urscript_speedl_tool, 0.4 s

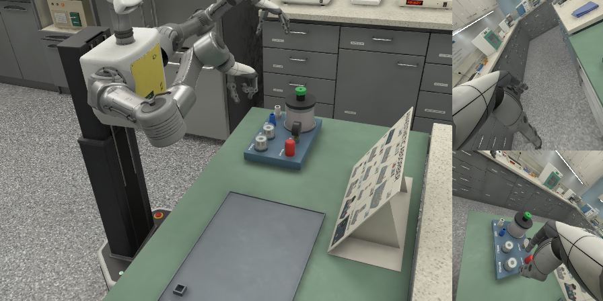R 12 699 1339, 1 100 0, 90 -1 44, 18, tips 15 27 134, 17 76 135, 7 47 80, -11 44 71. L 153 680 1890, -1 100 0, -100 -1 -5, 104, tips 9 10 133, 25 -112 135, 7 -113 135, -11 -113 131. Base. Camera 954, -4 56 83, 100 7 0

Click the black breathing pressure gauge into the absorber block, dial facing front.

speedl(in_tool([0.003, -0.002, 0.001, -0.01, 0.00, 0.00]), a=5) # right
rq_move(209) # right
set_thumb([0.000, 0.000, 0.000]) # right
set_index([0.000, 0.000, 0.000]) # right
set_middle([0.000, 0.000, 0.000]) # right
set_ring([0.000, 0.000, 0.000]) # right
speedl(in_tool([0.000, 0.000, 0.000, 0.00, 0.00, 0.00]), a=5) # left
rq_move(0) # left
set_thumb([0.000, 0.000, 0.000]) # left
set_index([0.000, 0.000, 0.000]) # left
set_middle([0.000, 0.000, 0.000]) # left
set_ring([0.000, 0.000, 0.000]) # left
set_base([0.000, 0.000, 0.000])
